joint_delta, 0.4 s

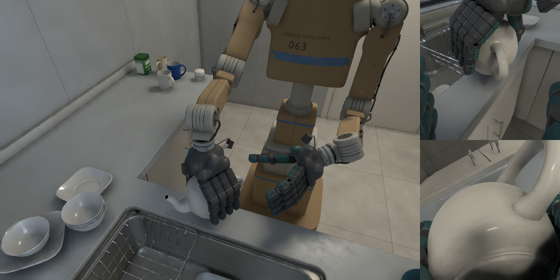R joints 63 12 38 -161 87 124, 752 -198 82, 18 9 -98, 43 89 16, 140, tips 0 -87 183, 43 79 184, 14 79 184, -14 79 184, -43 79 184. L joints 24 -2 84 58 -60 32, 655 -42 120, 50 -81 -30, -85 -53 1, 156, tips 0 97 180, 43 -93 183, 14 -93 183, -14 -93 183, -43 -93 183. Torso joints 564. Camera 1226 23 738, -71 -30 -63, -37 93 -4

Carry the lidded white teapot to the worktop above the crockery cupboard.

R471557541539523442486t500525507i500486503m500482503r500482503l500486503 L500500500500500500499t500499500i500501500m500501500r500501500l500501500
